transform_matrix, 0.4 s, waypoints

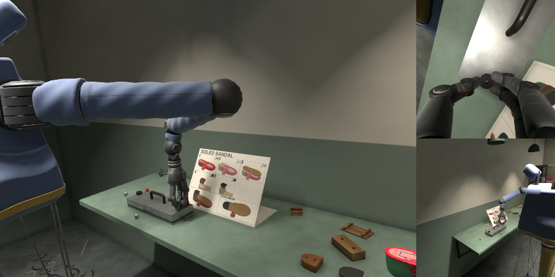R 601 -268 76, -1 -1 -100, 96 27 -1, 18, tips 0 -21 176, 15 20 178, -15 19 178. Base. Camera -291 -1168 620, 77 61 -20, 60 -79 -8
matrix: -0.272 0.962 -0.007 0.601 0.962 0.272 -0.005 -0.268 -0.003 -0.008 -1.000 0.076; gripper: 0.018; thumb: 0.000 -0.021 0.176; index: 0.015 0.020 0.178; middle: -0.015 0.019 0.178
base: 0.000 0.000 0.000

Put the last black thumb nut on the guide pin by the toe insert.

matrix: 0.110 0.994 -0.009 0.600 0.994 -0.110 -0.001 -0.266 -0.002 -0.009 -1.000 0.076; gripper: 0.004; thumb: 0.000 -0.004 0.169; index: 0.015 0.008 0.174; middle: -0.015 0.005 0.172
